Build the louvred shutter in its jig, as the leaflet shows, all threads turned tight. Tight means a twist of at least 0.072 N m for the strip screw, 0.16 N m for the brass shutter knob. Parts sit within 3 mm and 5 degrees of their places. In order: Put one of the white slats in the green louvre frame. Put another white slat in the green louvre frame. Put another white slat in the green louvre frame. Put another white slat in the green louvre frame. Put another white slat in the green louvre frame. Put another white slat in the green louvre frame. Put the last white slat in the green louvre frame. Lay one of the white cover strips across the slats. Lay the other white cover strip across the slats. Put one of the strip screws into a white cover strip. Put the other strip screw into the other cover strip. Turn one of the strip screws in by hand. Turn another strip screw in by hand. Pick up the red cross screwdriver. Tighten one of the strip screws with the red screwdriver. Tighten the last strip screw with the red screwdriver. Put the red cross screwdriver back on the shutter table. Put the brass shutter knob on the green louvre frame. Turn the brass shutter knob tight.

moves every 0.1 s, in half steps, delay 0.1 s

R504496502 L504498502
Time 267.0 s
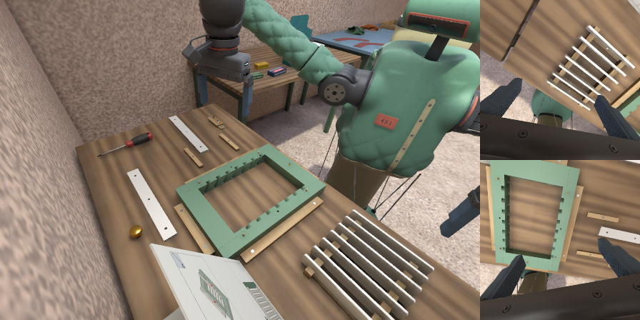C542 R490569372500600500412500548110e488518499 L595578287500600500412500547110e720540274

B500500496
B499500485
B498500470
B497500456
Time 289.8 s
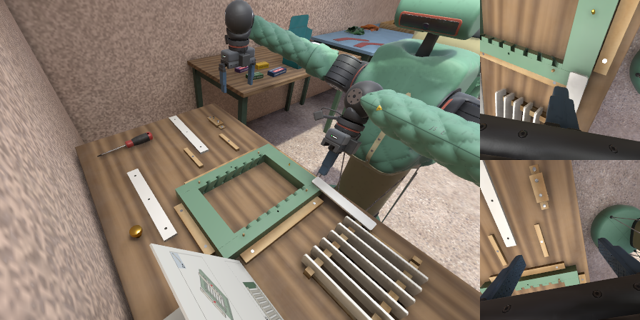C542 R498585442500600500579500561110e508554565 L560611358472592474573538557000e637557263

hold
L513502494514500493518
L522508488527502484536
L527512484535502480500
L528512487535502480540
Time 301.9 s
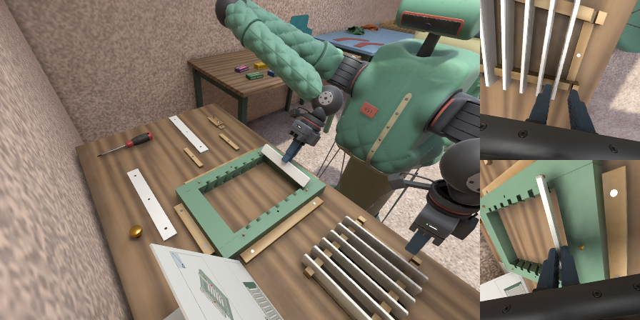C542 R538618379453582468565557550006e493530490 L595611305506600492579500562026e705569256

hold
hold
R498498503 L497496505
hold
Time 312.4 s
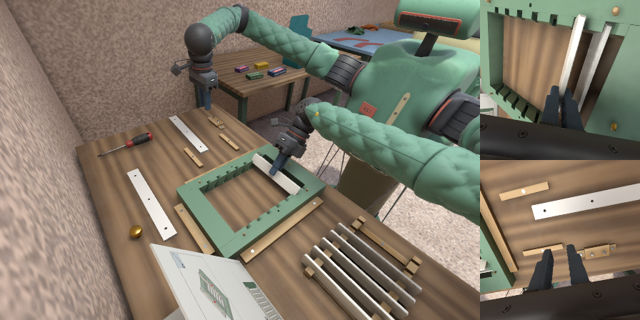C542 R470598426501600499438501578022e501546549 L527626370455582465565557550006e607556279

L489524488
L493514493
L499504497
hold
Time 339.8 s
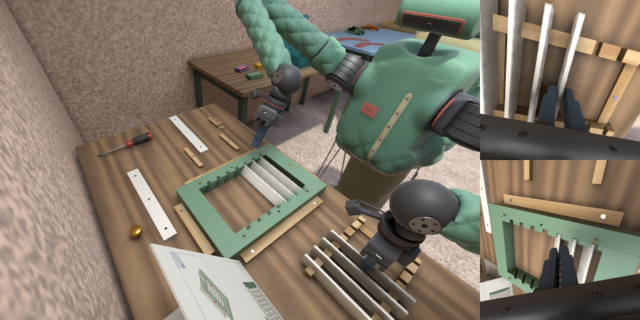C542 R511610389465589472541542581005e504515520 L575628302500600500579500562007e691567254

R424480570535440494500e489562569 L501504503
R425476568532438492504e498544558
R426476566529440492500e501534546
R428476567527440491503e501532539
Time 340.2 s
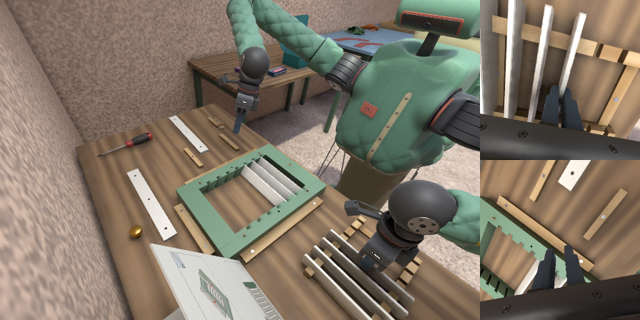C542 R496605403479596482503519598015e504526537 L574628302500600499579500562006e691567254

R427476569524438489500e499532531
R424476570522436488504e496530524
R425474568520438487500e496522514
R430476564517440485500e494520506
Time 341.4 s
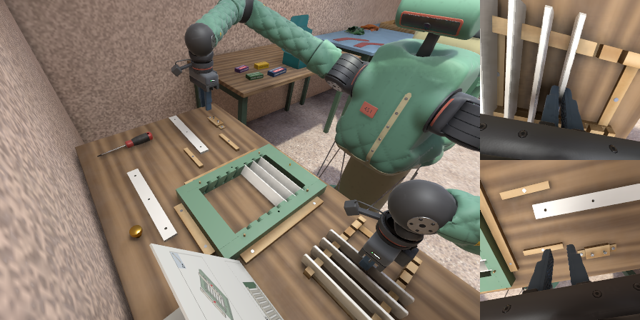C542 R470598426501600499437501578022e505536548 L574627302500600500579500562006e691568254

L501442503
L492436512499500502500
L480440527497500505500e465470503
L457458551491500511500e438466503
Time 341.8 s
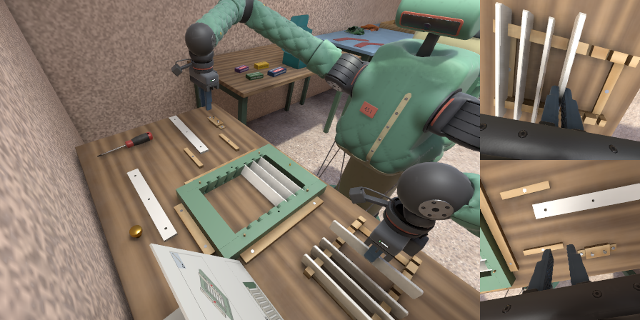C542 R470597426500600499437501578022e505536549 L573617303499600499579501562006e691565255

L440480571486500515500e411468504
L431496581485500516500e395472508
L428498585485500519500e391472513
L428498585485500519500
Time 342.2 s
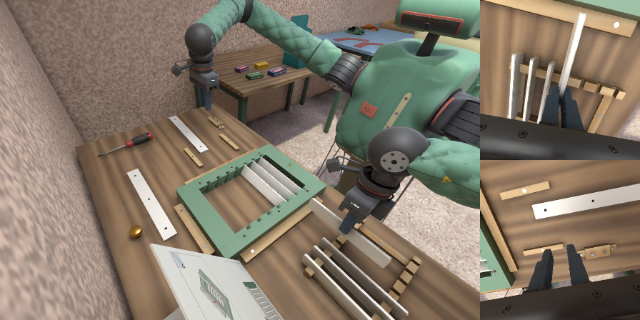C542 R470598426501600499437501578022e505535548 L560614318489599489578515561006e675558256

L428498585485500519500
L428498585484500518500e380476527
L431498584484500518500e379474536
L430496586485500519500e379476543
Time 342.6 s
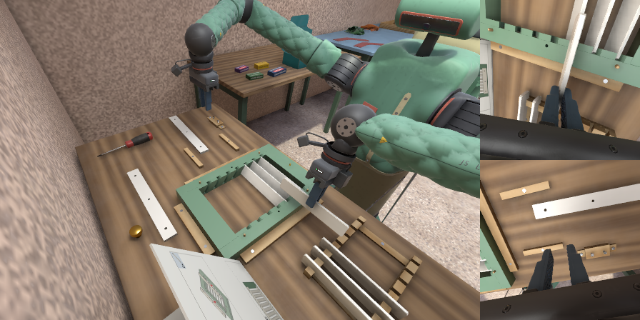C542 R470598426501600499437501578022e505536548 L545614335477595478575532559006e652552260

L428498585485500519500e377480549
L428496585485500519500e378482556
L429498583484500518500e380484560
L434502572486500517500e391494561
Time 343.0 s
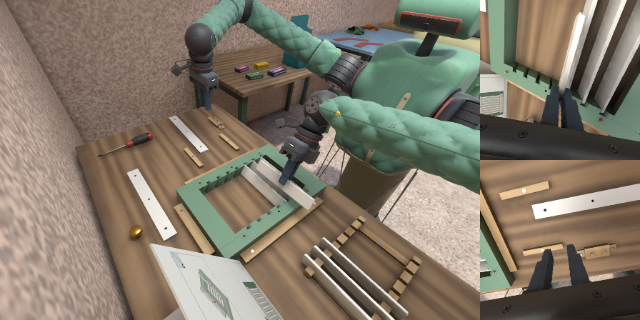C542 R470598426501600499437501578022e505535548 L528614355464587466569549554006e622544274

L441508557487500516500e411498552
L457522527
L472532499497500505500
L486524489
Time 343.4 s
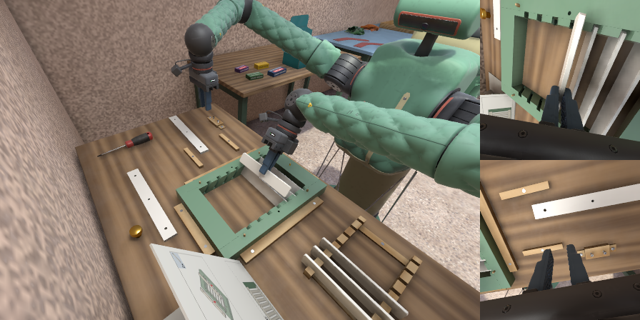C542 R470598426501600499437501578022e505535548 L518617363458582461565557551006e610544281

L497508493
hold
hold
hold
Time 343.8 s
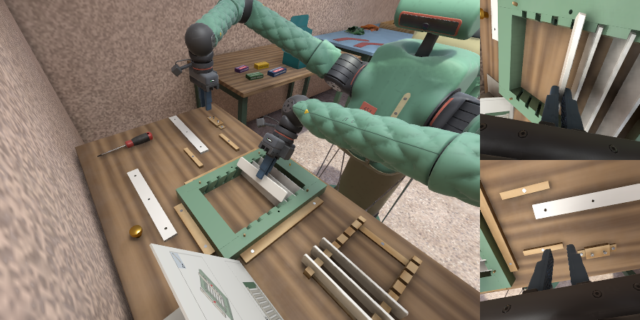C542 R470598426501600499437501578022e505535549 L517620362457582461564558550006e609546281

hold
L502496497
L505496496
L505496496
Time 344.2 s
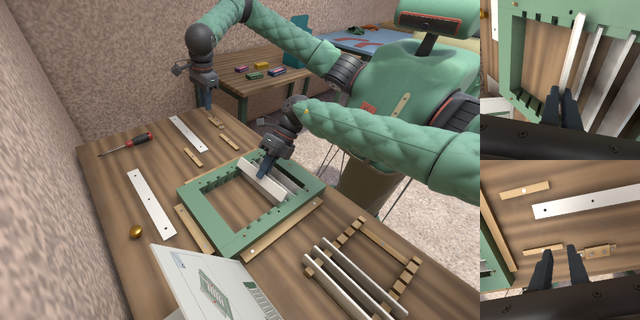C542 R470598426501600499437501578022e505535548 L517620361457582461564558550006e609546281

hold
hold
L500506493
L498514489
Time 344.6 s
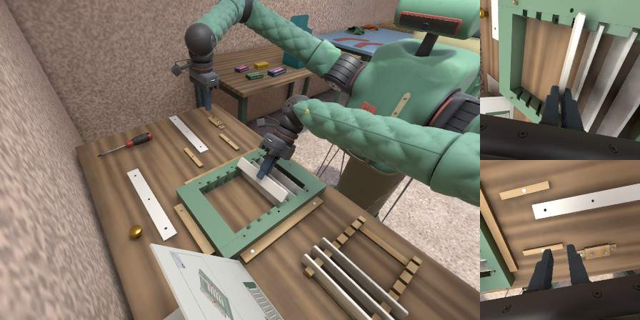C542 R470598426501600499437501578022e505535548 L517620360457582461564558550006e609547280

L497512491
L497506498502502501500
L497504501503504502500
L497508498503504502500
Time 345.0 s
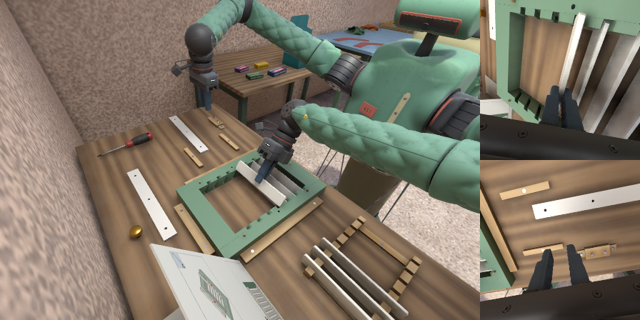C542 R470598426501600499437501578022e505535548 L515623359456582463565557550006e610549279

L494514491503502502500
L490522486503502502500
L488526485
L489524488
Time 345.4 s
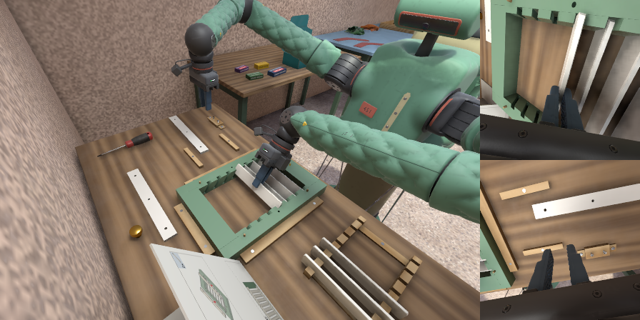C542 R470598426501600499437501578022e505535548 L513626358455582465565557550006e611552278

L494514491e492510502
hold
hold
hold
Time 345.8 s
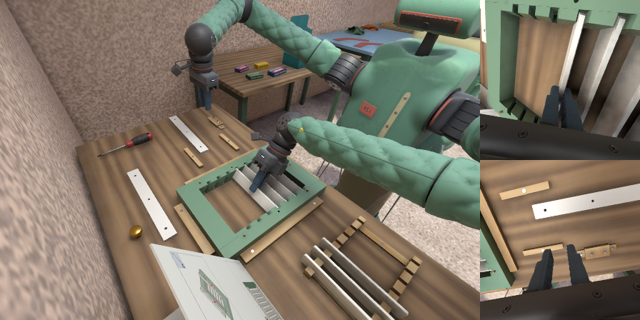C542 R470598426501600499437501578022e505535549 L512629356455582465565557550006e610553278

L503498499500500500510
L503498499500500500508
hold
L503496499
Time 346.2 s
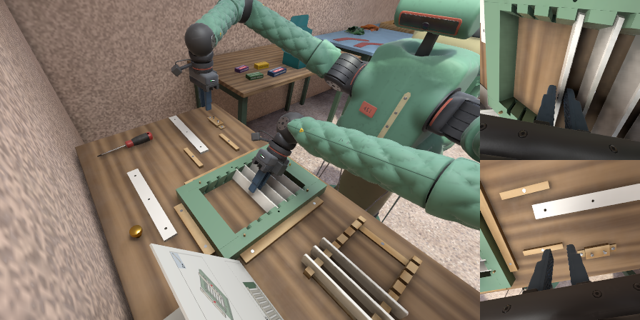C542 R470598426501600499437501578022e505535548 L512629356455582465565557550014e610553278

L506490502
L520466510
L537442517501500498503
L553444496503498495500
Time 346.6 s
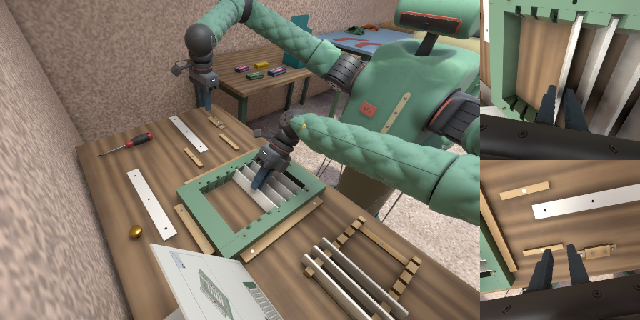C542 R470598426501600499437501578022e505535548 L514625358455582465565557550014e611552278

L561458465505498489504e561484468
L567474434508498484500e583498456
L572484418510498480500e598508449
L573488409512498482500e604516450
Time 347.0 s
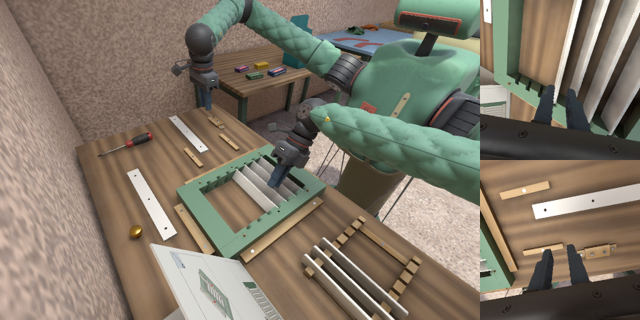C542 R470598426501600499437501578022e505535548 L527618349462587468569549553018e623548272

L573488409510500480503e602518457
L575488410510500480500e604520460
L574488412510498480500e600520467
L574488412510498480500e599520472
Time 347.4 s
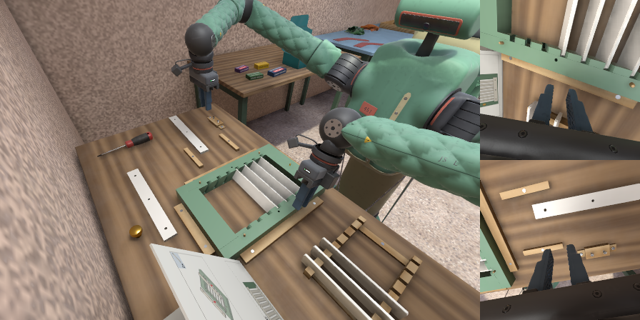C542 R470598426501600499437501578022e505535549 L543615328476594476575533557021e652551260

L575488410510498480500e595522478
L572488411510498480500e587522483
L573486409510498480504e584520488
L572486411510498480500
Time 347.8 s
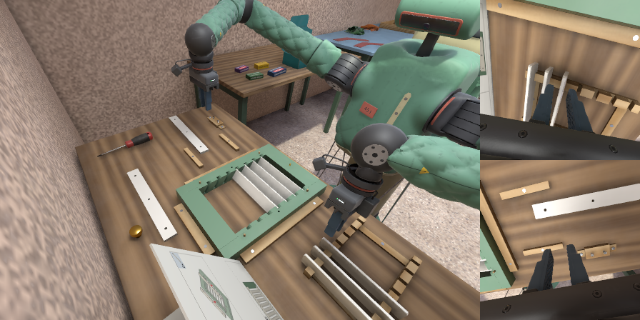C542 R470598426501600499437501578022e505535549 L558613310490598484578518560025e674555256

L573486414510498480500
L574486412511498479500
L571486417510500480500e560518499
L545490446506500487500
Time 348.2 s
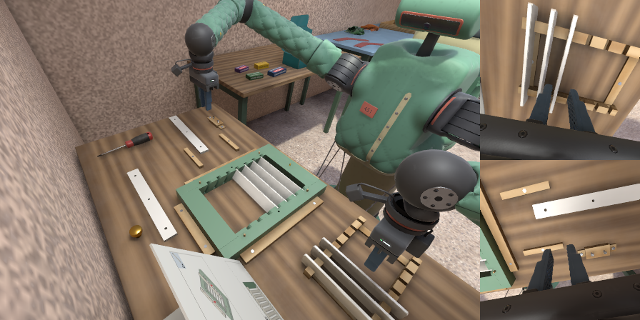C542 R470598426501600499437501578022e505536549 L571611294503600491579503562025e687559255

L516494482
hold
hold
hold
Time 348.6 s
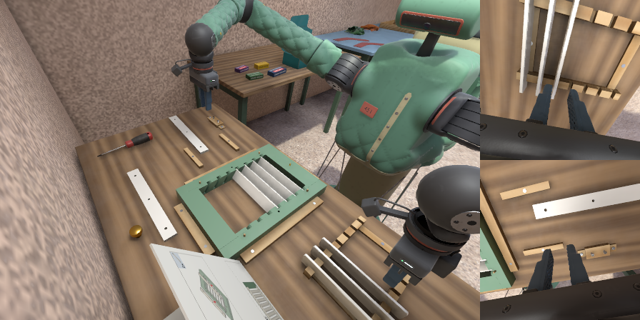C542 R470598426501600499437501578022e505535548 L575611289506600493579500562025e692560255

hold
hold
L501498506
hold
hold
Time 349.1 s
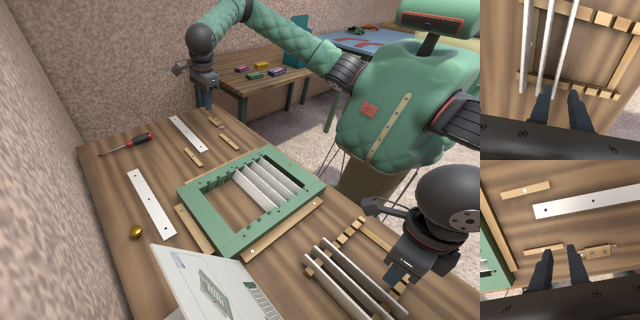C542 R470598426501600499437501578022e505535548 L575611289506600492579500562025e692560255

hold
L482528520506500506500
L464558537511500509497
L463572538511500509500e464524493
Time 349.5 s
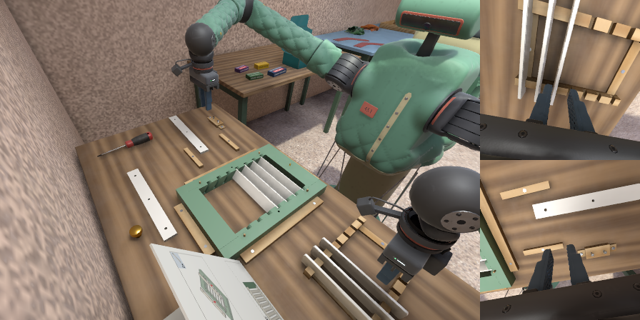C542 R470598426500600499437501578022e505536549 L571617293503600496579500562025e689562255

L474562526509500508500e472520496
L489548514e483518496
L498534506e488516497
L503516502e488506500
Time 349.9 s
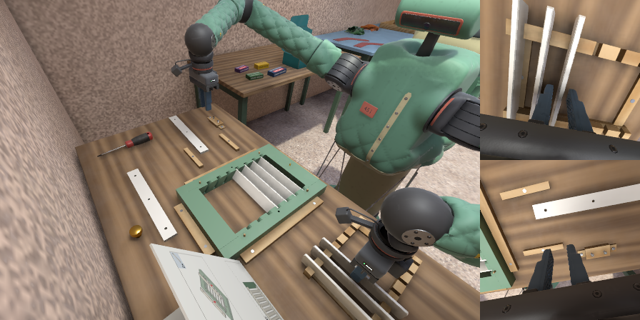C542 R470598426501600499437501578022e505535548 L568627296500600500579500562022e687565254

L502504501e491504499
hold
L502498501500500500478
hold
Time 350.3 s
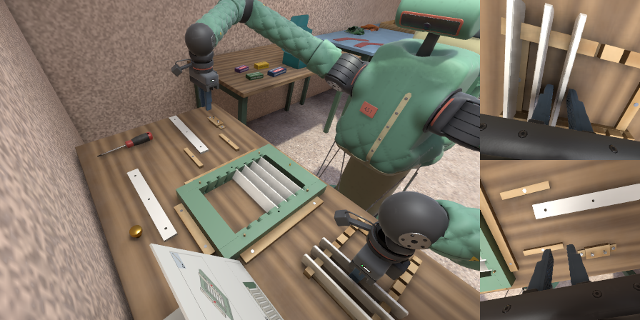C542 R470598426501600499437501578022e505535549 L568629296500600500579500562016e687566254

hold
hold
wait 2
L502488501
L502476501
